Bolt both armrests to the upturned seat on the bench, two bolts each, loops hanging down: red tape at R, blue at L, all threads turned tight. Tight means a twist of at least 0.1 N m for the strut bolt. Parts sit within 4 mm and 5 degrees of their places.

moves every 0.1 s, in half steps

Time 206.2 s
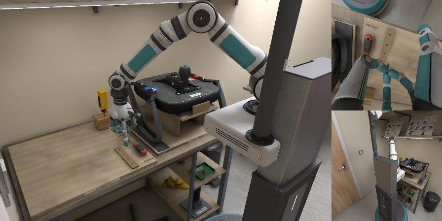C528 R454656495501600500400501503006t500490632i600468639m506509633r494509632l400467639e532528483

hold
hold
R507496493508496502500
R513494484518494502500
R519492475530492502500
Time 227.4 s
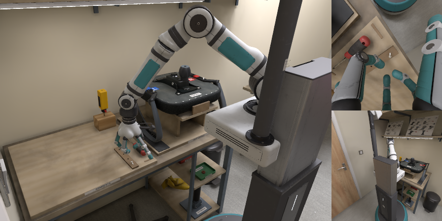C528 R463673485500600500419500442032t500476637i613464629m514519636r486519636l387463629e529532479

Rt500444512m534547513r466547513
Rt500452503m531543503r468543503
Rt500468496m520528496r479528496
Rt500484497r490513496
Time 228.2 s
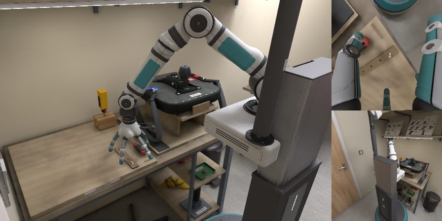C528 R463673485500600500419500442158t500410647i613464629m552572646r447572647l387463629e529532479

R502500500t500512500m496494500r504495500
Rt500511500m494492500r506492500
R502502500498500500500t500509500m494491500r506492500
Rt500506500m494491500r506492500
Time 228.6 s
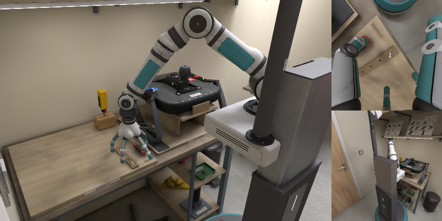C528 R463674485500600500419500441142t500423647i613464629m547564647r453565647l387463629e528532480

R504502501500500500500t500505500m493491500r506492500
Rt500504499m493491500r506492499
R502502498t500505499m493491500r506492499
Rt500506500m493491500r506492500
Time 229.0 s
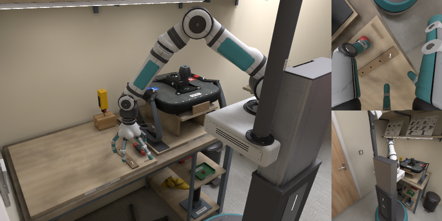C528 R463674485500600500419500441121t500429647i613464629m539553647r460555647l387463629e528533480

R502500500t500507500m493491500r506491500
R502500500t500508500m493490500r507491500
R502502500t500508500m493490500r507490500
Rt500508500m493490500r507491500
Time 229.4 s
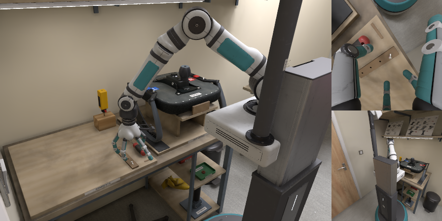C528 R463675485500600500419500441094t500439647i613464629m530541647r468544647l387463629e528533480

R504500501t500508500m493490500r507490500
R504500501t500508500m493490500r507490500
R502502500t500509500m493490500r507490500
R502502500t500510500m493490500r507490500
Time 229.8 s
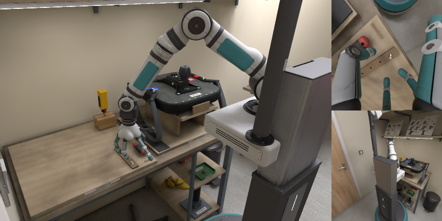C528 R463676485500600500419500441072t500448647i613464629m523531647r475534647l387463629e527534480

Rt500511500m493490500r507490500
R502500498t500512500m493490500r507490500
R502502498t500512500m493490500r507490500
R502502500t500512500m496495500r507490500
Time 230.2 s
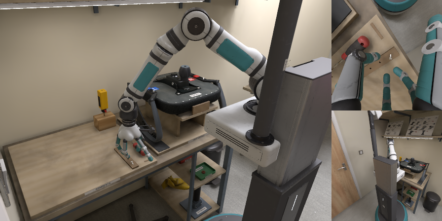C528 R463677485500600500419500441042t500464647i613464629m514519647r484521647l387463629e527534480

R502502500t500511500m496495500r504495500
Rt500511500r504495500
R504500501t500511500
R504500501t500504499m497496498r503496498l501500501
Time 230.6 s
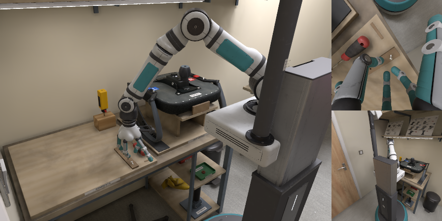C528 R463677485500600500419500441025t500477647i613464629m511516647r489516647l387463629e527535480

Rt500512493i496501503m492489493r508489493l503501503
Rt500502500i500499500m500499500r500499500l501500500
Rt500501500i500499500m500499500r500499500
Rt500507497i498501502m496495497r504495497l501500501
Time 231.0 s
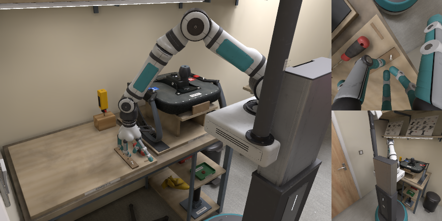C528 R463677485500600500419500441016t500481645i613463629m509512645r491512645l391464632e527535480

Rt500498501i500500499m502503501r498503501l497499497
Rt500498501i501500499m501502501r499502501
Rt500504498i499500501m498498498r503497498l499500499
R502498498500500498500t500515491i495501504m492489492r508489492l503501502
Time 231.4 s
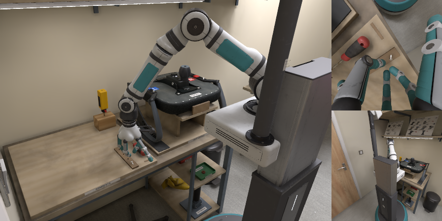C528 R463677485500600500419500441015t500482645i612463629m509511645r491512645l390464632e527535480

R500500498500500492500i494502505r509489492l506502505
R497504495497500483500t500507496i494502505m494494495r505494495l506502505
R493508493497500475500t500489508i505499496m504510506r495510506l492498493
R494512491496500469500l492498494
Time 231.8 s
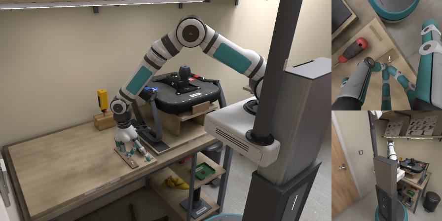C528 R463679484512599498420509441001t500492640i607465634m507505642r493506642l397466637e523540480

R494514491497500467500m504509505r496509505
R495514493497500467500l496499496
R499520494496500471500l496499496
R506524493497500475500l497499497
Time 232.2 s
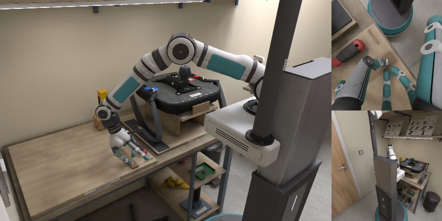C528 R462683482538592495425528440019t500482647i612464630m510514647r489514647l388464630e515556480

R511524496499500485500
R511518498499500496500
R508510500
R506508499
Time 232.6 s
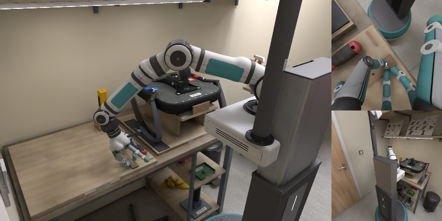C528 R463687482542591494426531440019t500482647i612464630m510514647r490513646l387464629e513562480

hold
R506504499
Rr498503502
Rr498504502
Rr497504503
Rr497505503
hold
Rr496505503
Rt500503500m498497500r499501502
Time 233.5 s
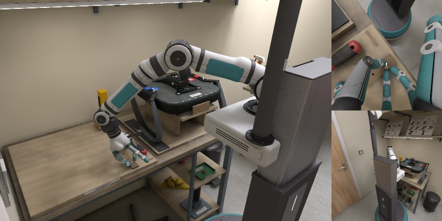C528 R463687482542591494426530440018t500482647i612464630m510514647r491512645l387464629e513562480

Rt500505500m497495500r501499502
Rt500505500
Rt500502500m499499499r500500501
R506502499t500504498i498500501m497497498r501499500l502500502
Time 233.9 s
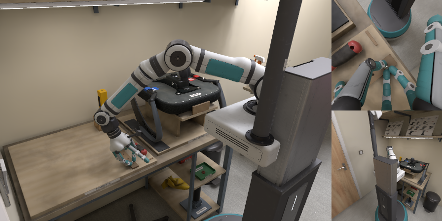C528 R463687482542591494426530440010t500486647i612464630m508510647r493510646l387464629e513562480

Rt500505497i495501504m497496497r501499499l506501505
Rt500504498i494502505l506502505
Ri494502505l506502505
Ri494502505m498498499l506502505
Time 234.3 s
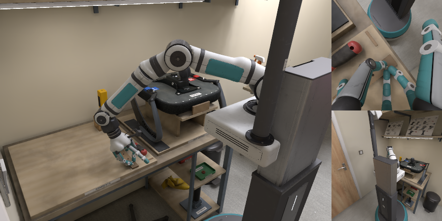C528 R464687482542591494426531440007t500488646i606465635m507509646r493509645l394465634e513562480

Ri494502505l506502505
Ri494502504l506502504
hold
R506498499501500506500
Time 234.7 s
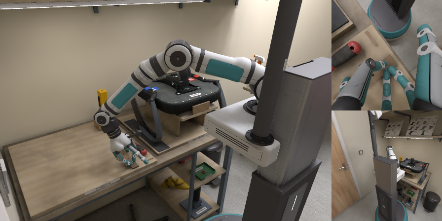C528 R464687482542591494426531440007t500488646i600467639m507509646r493509645l399467639e513562480

R508498500503500515500i498501501l503501502
R511498498503500523500
R511496498502500529500t500502499i501500500m499499499r500499500l501500501
R511496498504500531500l499500499
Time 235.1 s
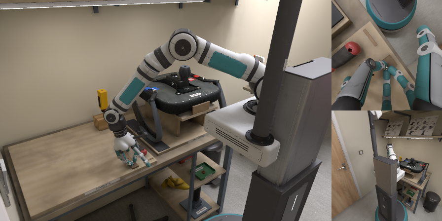C528 R465687482524597497421518441008t500488646i599468640m507509646r493510645l401468640e517552479

R511496498504500531500t500501499i502499499l498500499
R511496498504500531500
R508496500503500527500
R506496499502500519500
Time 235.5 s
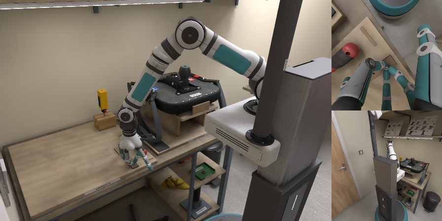C528 R466687482505600499419504441008t500488646i600467639m507509646r492510646l399468639e522541478

R504496499502500511500i501500499l499499499
R504498499501500506500
hold
hold
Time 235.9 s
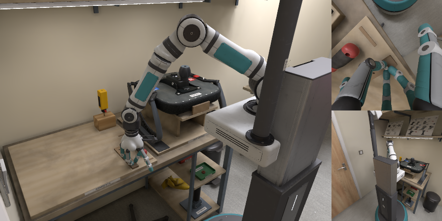C528 R466687482500600500419500441008t500488646i601467638m507509646r492510646l399467638e523539478

Rr502498499
hold
hold
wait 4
R502492500
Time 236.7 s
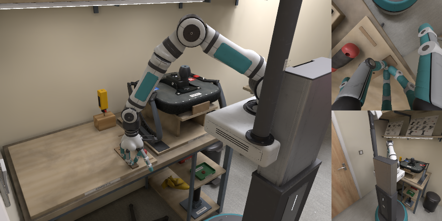C528 R466687482500600500419500441008t500487646i601467638m507509646r493510646l398467638e523540478

R502486500
R502474500
R502460500
R504434501
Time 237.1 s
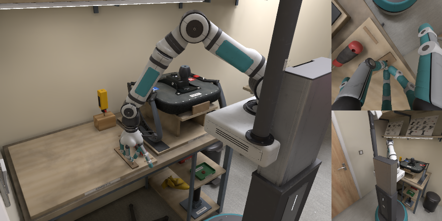C528 R466680482500600500419500441008t500487646i601467638m507509646r493510646l398467638e526536478

R505410503
R505384507
R508370510m499500500r502497498
R508362512i499500501m498499500l501501501
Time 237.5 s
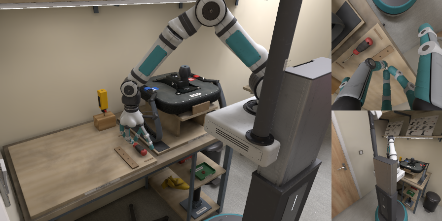C528 R467655483499600500419499441008t500487646i601467638m507509646r493509646l398467638e538522478

R511362515t500502499i498500501m498499499l502501501
R515366528i497501502r502497498l503501502
R524374544
R533384560l502501501
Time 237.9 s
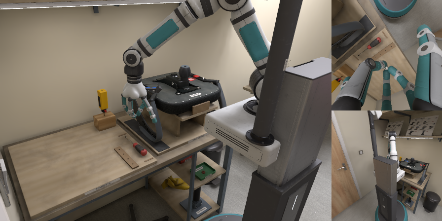C528 R471626491499600500419499441007t500487646i599468640m506509646r493509645l401468640e554510479

R542396576
R549410590i499500501
R553422599
R556434605
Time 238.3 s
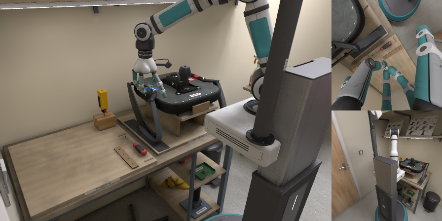C528 R480609508499600500419499441007t500487646i598468640m506509646r493509645l402469640e569503482

R559442610
R565450611
R571456610
R576460609
